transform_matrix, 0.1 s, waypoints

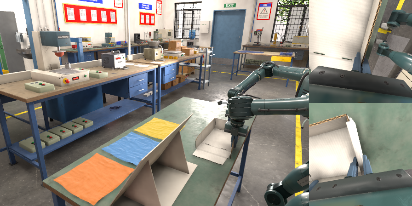R 462 -142 41, 0 2 -100, -1 -100 -2, 14. L 387 63 29, 0 -1 -100, -100 1 0, 2. Base. Camera 214 1141 621, 50 -80 -33, -84 -54 1
right matrix: 1.000 -0.010 -0.001 0.462 -0.010 -1.000 0.017 -0.142 -0.001 -0.017 -1.000 0.041; gripper: 0.014
left matrix: -0.009 -1.000 0.004 0.387 -1.000 0.009 -0.011 0.063 0.011 -0.005 -1.000 0.029; gripper: 0.002
base: 0.000 0.000 0.000

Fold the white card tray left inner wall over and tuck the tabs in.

right matrix: 1.000 -0.010 0.002 0.462 -0.010 -1.000 -0.029 -0.143 0.002 0.029 -1.000 0.040; gripper: 0.010
left matrix: -0.009 -1.000 -0.007 0.387 -1.000 0.009 -0.001 0.064 0.001 0.007 -1.000 0.028; gripper: 0.000
